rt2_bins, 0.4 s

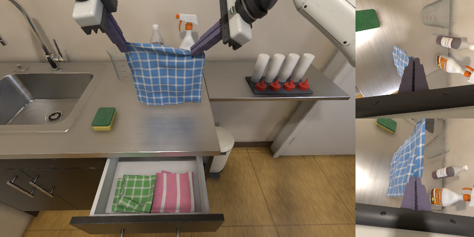R 650 -54 1157, 41 57 -71, 87 0 50, 2. L 647 163 1170, 47 -14 -87, 88 1 47, 2. Base. Head 0 46. Camera 151 0 1371, 70 0 -72, 0 -100 0

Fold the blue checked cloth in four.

0 128 128 127 128 128 128 249 128 128 127 128 128 128 255 128 128 128 128 128
